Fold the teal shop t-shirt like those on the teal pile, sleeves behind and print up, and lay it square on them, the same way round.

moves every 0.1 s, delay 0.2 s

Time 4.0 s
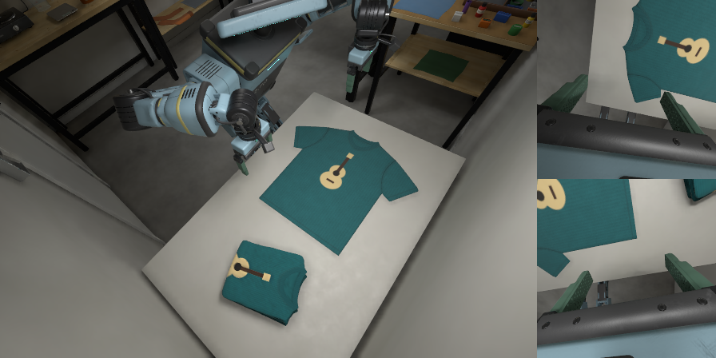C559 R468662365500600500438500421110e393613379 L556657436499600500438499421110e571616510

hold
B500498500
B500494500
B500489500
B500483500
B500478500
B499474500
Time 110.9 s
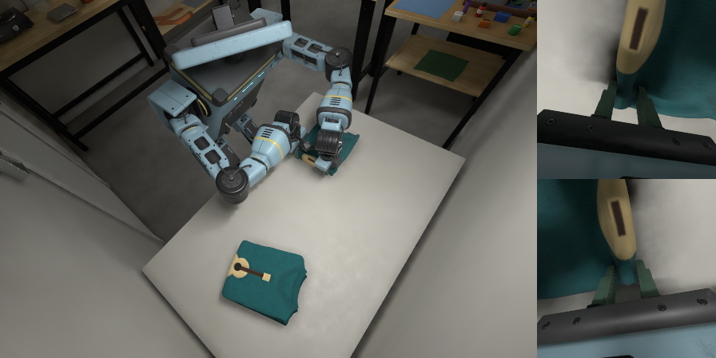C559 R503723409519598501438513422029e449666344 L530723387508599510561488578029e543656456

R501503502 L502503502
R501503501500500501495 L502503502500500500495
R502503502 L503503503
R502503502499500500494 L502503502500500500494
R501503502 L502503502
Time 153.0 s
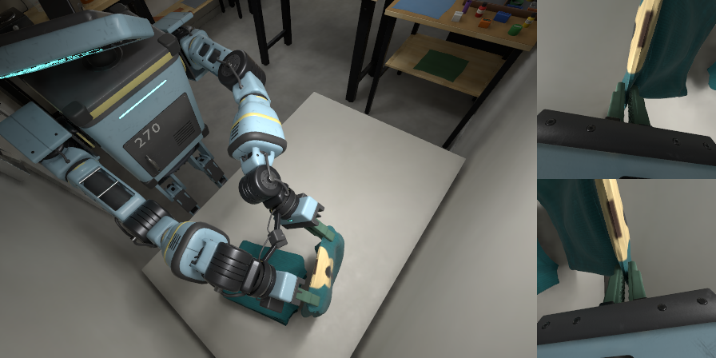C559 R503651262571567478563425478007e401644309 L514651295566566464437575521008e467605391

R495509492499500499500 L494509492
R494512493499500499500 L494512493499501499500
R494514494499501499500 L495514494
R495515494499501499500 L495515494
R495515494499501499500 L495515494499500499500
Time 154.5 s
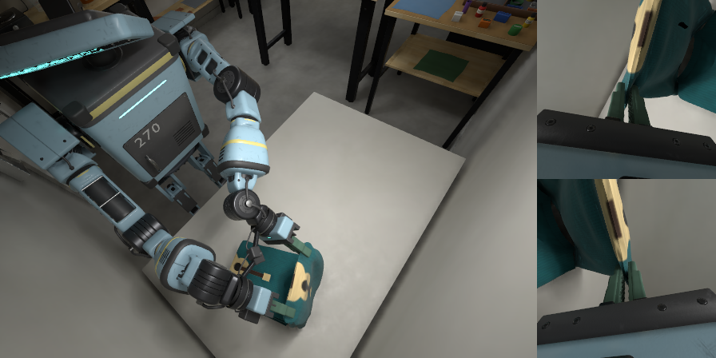C559 R489667258571566476562425479007e389662307 L500667291566565462438575521008e463612386

R486507504 L486506505500500502500
R488507504500500501500 L488507505
R488507504 L488507504501500501500
R488507504501500501500 L488507504e498497499
R488506503 L488507504500500501500
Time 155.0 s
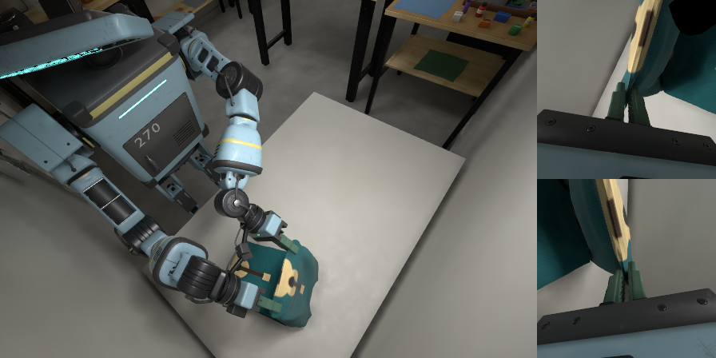C559 R481670261570567476564426479007e384669309 L492670294564567462436574522008e465610388

R489506503500500501500 L489507504
R491506504 L490506504500500501500
R491507504500500501500 L491506503501500501500
R491507503 L491506503
R491507502 L491506503
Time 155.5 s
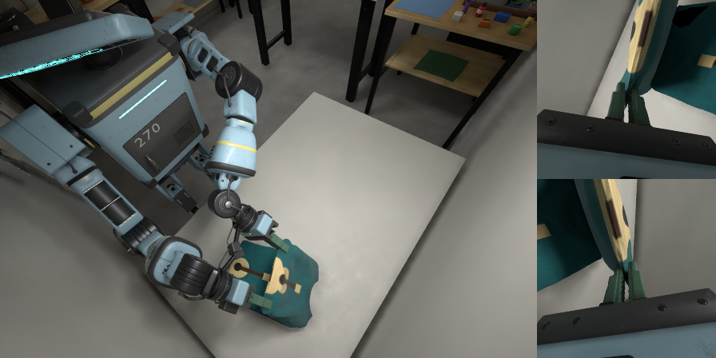C559 R475674263569569476565427478007e379674310 L486674296563568463435572522008e464610388

R492506502500500501500 L492506503500500501500
R493505502 L493506503
R493505503 L494506503
R494505502 L494505502
R495504502 L494504502500500501500
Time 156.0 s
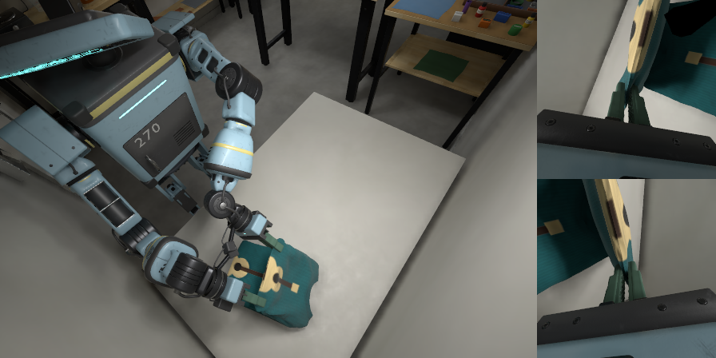C559 R470677264568570477566429478007e375678311 L482677298562569463434571523008e464611388

R497502501 L496503502
L499501501
hold
hold
hold
R499500500
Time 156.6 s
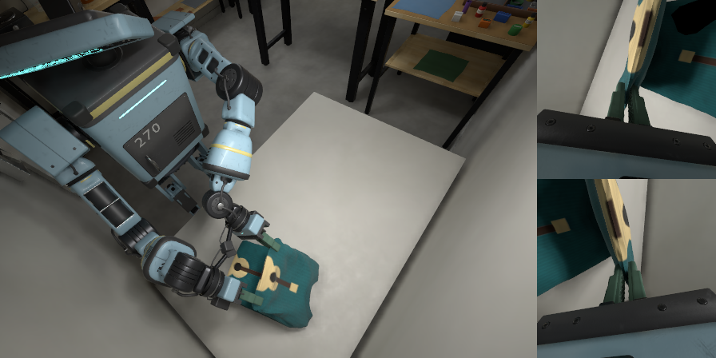C559 R469679265567570477566429478007e373680311 L480679298561570463433571523008e464611388

R497501501500500501500 L498501501
R495503502 L495502502
R494503502 L493503502
R493504502 L493504503
R492504502500500500500 L492505503501500501500
R491504503 L492505503
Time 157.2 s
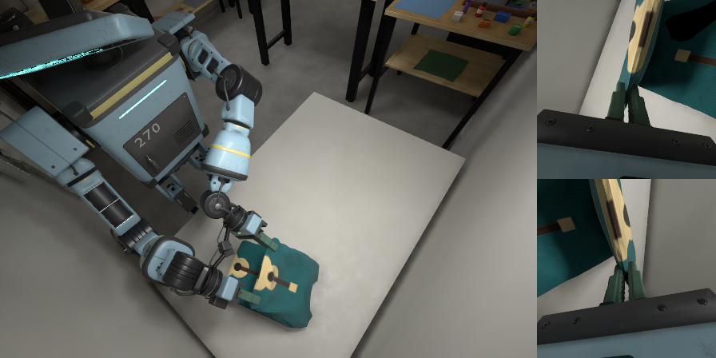C559 R466680266567571477567429478007e372681312 L478680299561570463433571523008e464611387

R491505503500500501500e495505505 L491505503
R490506503 L490505504
R490505504 L490506504500499501500e501506500
R489507503501500501500 L490507504e502509501
R489507503 L490507504500500501500
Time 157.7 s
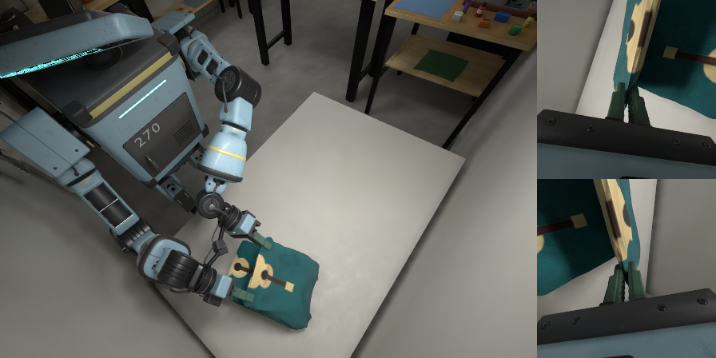C559 R461683268566571477568430478007e368683314 L473683301561571464433570523008e463612387

R489506503 L489505503
R489508504500500501500 L488508504
R489508504 L488508504501500501500
R489508504500500501500 L489509504
R489509504 L489509504500500501500
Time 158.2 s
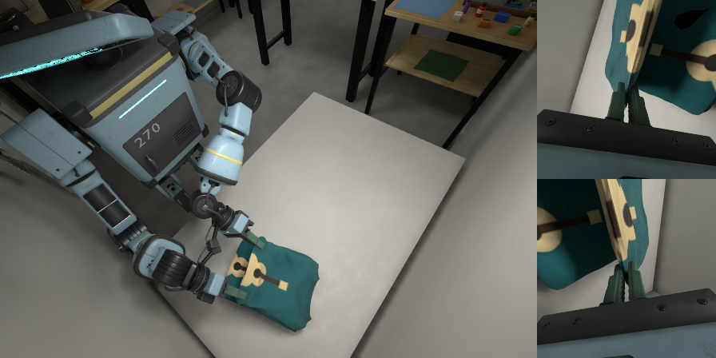C559 R456687270565573478569431477007e363687315 L467687303560572464431569523008e463616387

R489508504500500501500 L489508504500500501500
R489509504 L489508504
R489509503501500501500 L489509504500500501500
R489509503 L489510504
R490509503500500501500 L490509504501500501500
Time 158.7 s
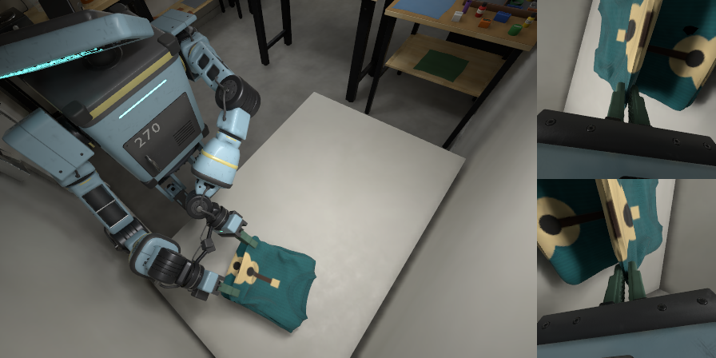C559 R449692272564574478570432476007e356690317 L461692305558573465430567524008e462618386

R490509503 L491509504501500501500
R491509503500500501500e494505506 L491509503500500501500e501512501
R491509503 L491509503500500501500e501514501
R492509503500500501500 L492509503e499510500
R492508503500500501500 L493507503500500501500
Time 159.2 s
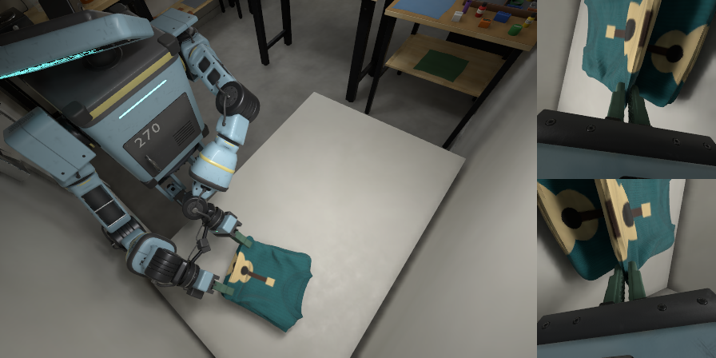C559 R444697273563575478571434476007e351692320 L455697307557574465429566524008e461622385

R493509503 L492509503
R494508502 L493508502
R494507502500500501500 L494508502
R494507502 L495507502
R495507502 L495506502500500501500
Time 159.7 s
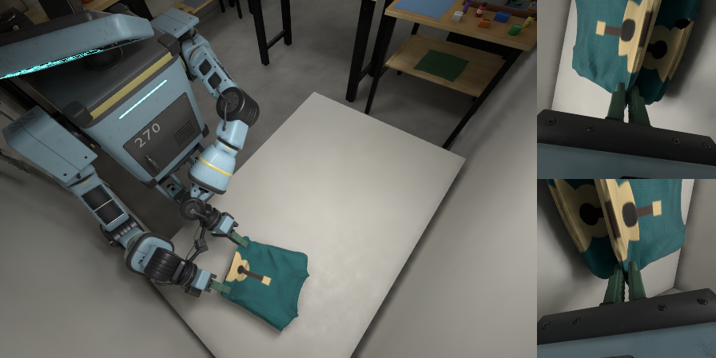C559 R440701275562576479572435476007e347694322 L452701308556575465428565524008e460627385

R496505501 L496505502e500508501
Le500507502
hold
hold
L499501500
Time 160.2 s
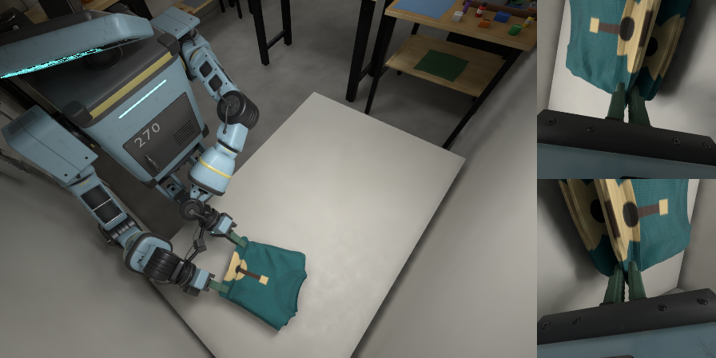C559 R438704275562576478572435476007e344695324 L450704309556575465428565524008e459630385

R500500500500500501500
R500500500
hold
hold
hold
hold
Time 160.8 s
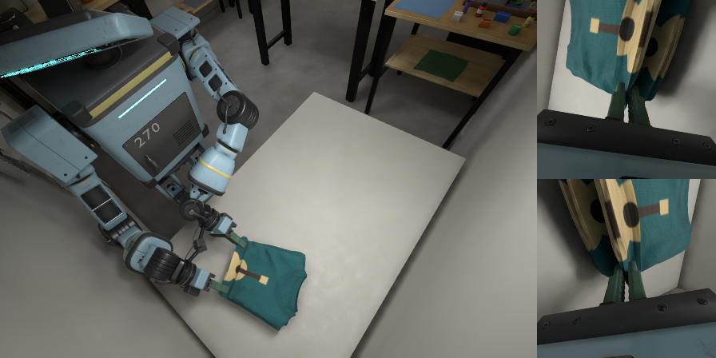C559 R438704276561576479572435476007e344695324 L450704309556575465428565524008e459630385

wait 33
R500500501500499500500 L500500501500499500500
R500500502 L499500503
R500500502500498500500 L498500503500499500500
R500500502 L499500503500499500500
hold
hold
hold
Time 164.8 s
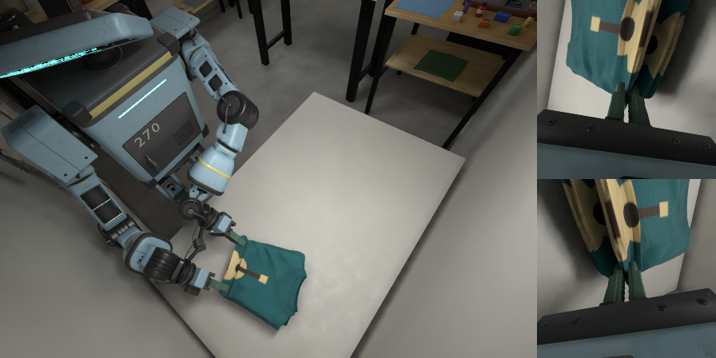C559 R438704276562576480573435477007e344695323 L449704310556575466427565523008e459630385

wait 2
R499501500500500500507 L499500501500499500506
R498501501500500500517 L498500501500499500516
R496500501 L496499501
R495498502500500500508 L494499502500500500524
R493498502 L493499503
R492499503 L492499503500500501523
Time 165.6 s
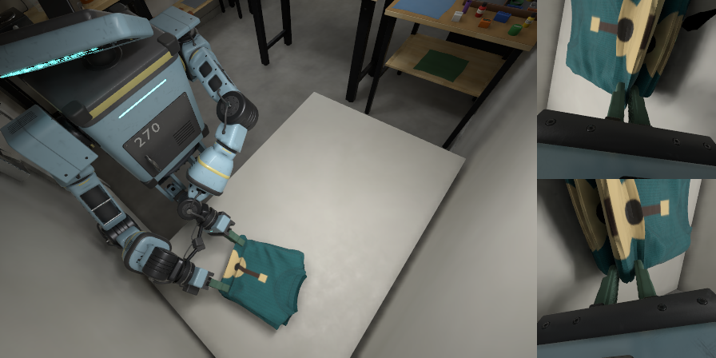C559 R437704277562576480573435477031e343695324 L448704310557575467427565523008e459630385

R491499503501500501500 L490498503501500501500
R490499504501500502500 L489499504501500502500
R489498504500500502500e496502502 L489499504501500502500
R489498505501500503500 L490498505501500502500
R490496507 L490495506501500502500
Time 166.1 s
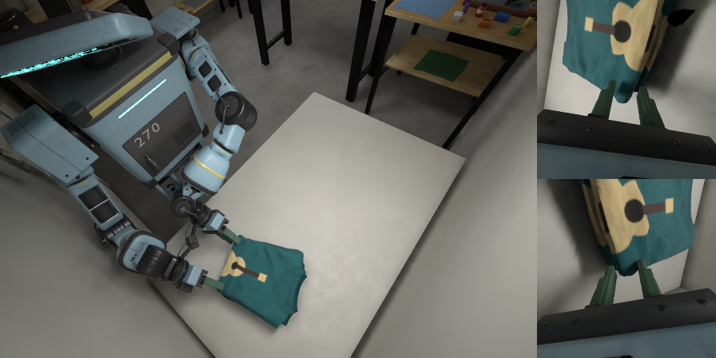C559 R432703279560577481574437476033e339695324 L443703312555577467426563523034e458630384

R491491506500500502500 L491491506500500502500
R493489507501500503500 L493489507500500502500
R497485508501500502503 L497486508501500502503e507488503
R500482508501499502500 L501482508501500502500e509485504
R503480508501500502500 L503480508501500502500
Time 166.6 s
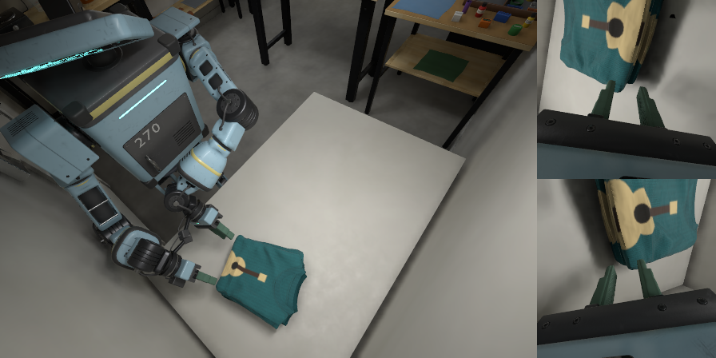C559 R427699282557580482577440475033e338696324 L438699316552579468424560524034e460628385

R507477507 L507478507
R511476506500500501505 L510477506500500501503
R513477504e523493492 L512477505
R513478503e524493494 L513478503
R512480503 L512480502
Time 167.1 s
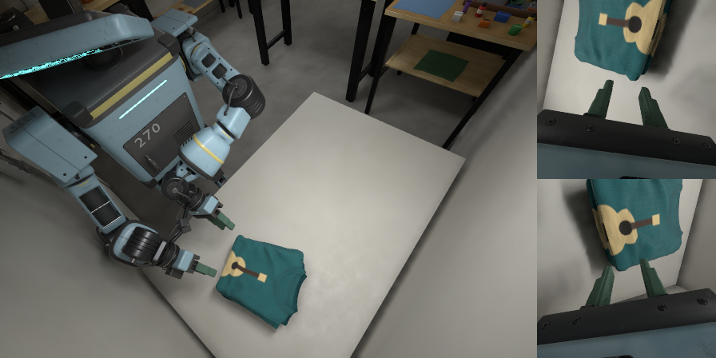C559 R431687286555582482578442475041e345693319 L441687320550581468422558525040e466621388

R511484501 L511483501
R507490500 L506490500
hold
hold
hold
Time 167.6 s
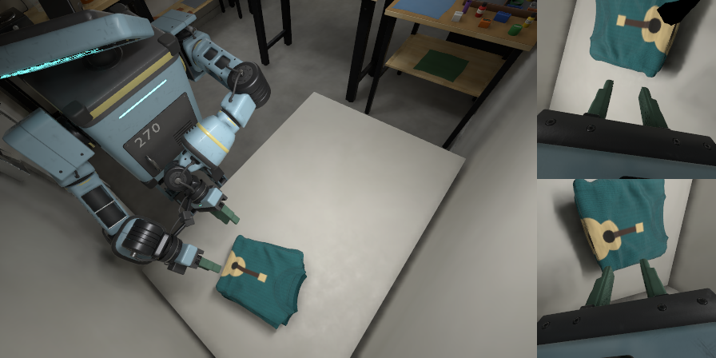C559 R436679287554582482578443475041e355690316 L447679320549581468422557525040e470615392

hold
R501498503500500499504 L502498504500500499504
R502495506500501499510 L504495507500500499511
R503493508500501499500 L506492509500501499500
R504491508499501498507 L507492511500501498507
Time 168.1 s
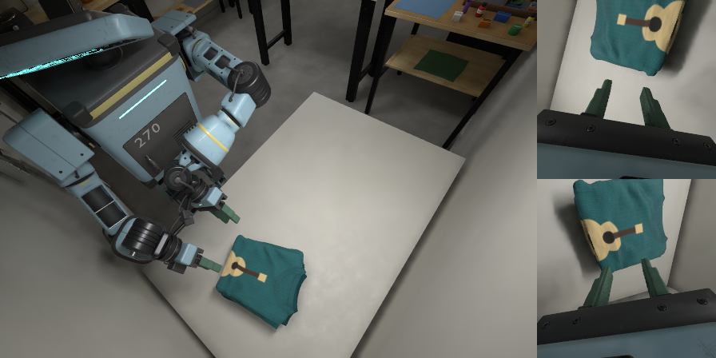C559 R436678288555581482578442475050e355690316 L447678321550580468423558525050e471614392

R504491509499501498500 L507491512500501498500
R504490510499501498509 L507490512500501498508
R505489511499502498500 L508489513499501498500e508487511
R506488512499502498509 L509488515499501497509e509487512
R506488513499502498500 L509488516500502497500e510489513
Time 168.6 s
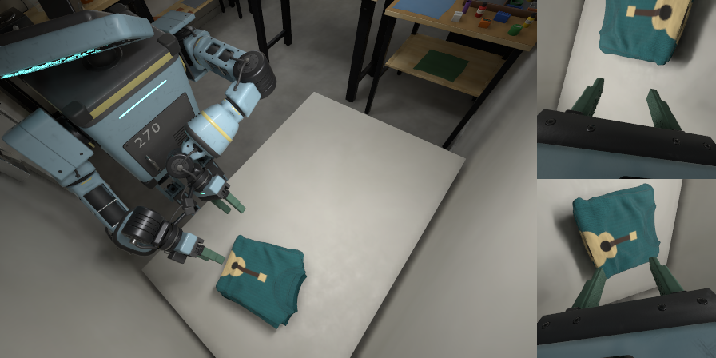C559 R438673293557579480575439474067e358689317 L451673328552579467425561526066e475611397

R505489513499502498508 L509489516500502498509e510491513
R505487513499502497500 L509487515500501498500
R505487512499502497509 L509487516500501497509
R505487512499502498500 L509487515499501497500
R505488512500502498507 L509488515499501498507
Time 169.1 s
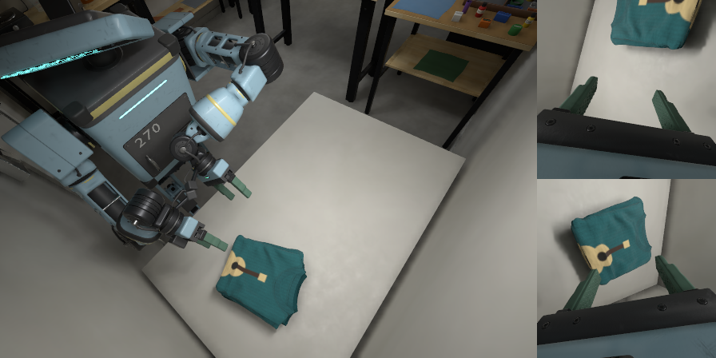C559 R441666300560576476571435473090e364689319 L456666336555576465429565528091e480604404

R505489512500501498500 L509489514500502498500
R505489511499501498506 L508490513500502498506
R504490510499502498500 L507491512500501498500
R504492508499501498505 L506491511500500498504
R503493507499501499500e504496496 L505492509500501498500
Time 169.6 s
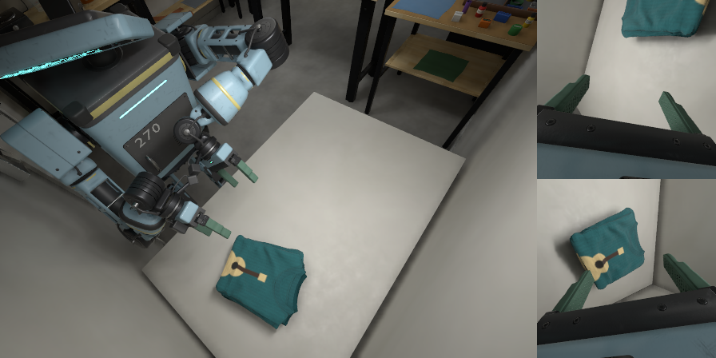C559 R443660306562573473567432471106e370687321 L460660344557573462433568529106e485600413

R503494506500501499500e501494490 L504494507
R502496504e499495492 L502497504
Re499499497
hold
hold
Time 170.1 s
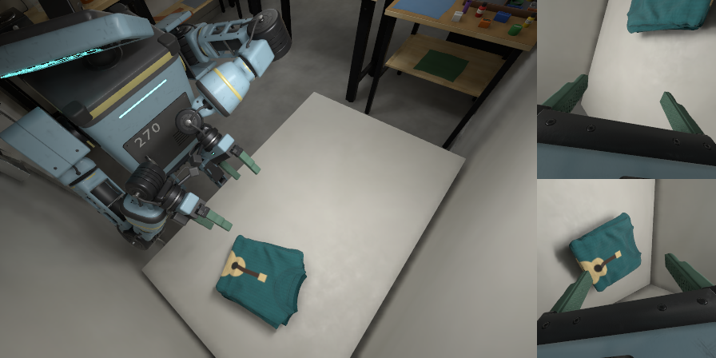C559 R445657309563572471566430471110e371685319 L462657348558572461434569530110e487597417

hold
hold
hold
hold
hold
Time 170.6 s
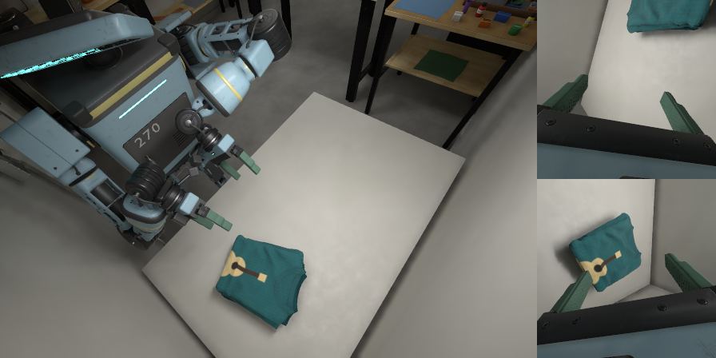C559 R445657309563572471566430471110e371685318 L462657348558572462434569530110e487597417

hold
hold
hold
hold
hold
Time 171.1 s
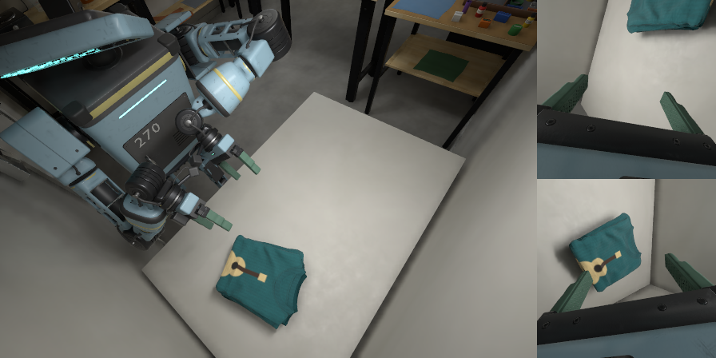C559 R445657309563572471566430471110e371685318 L462657348558572462434569530110e487597417

done
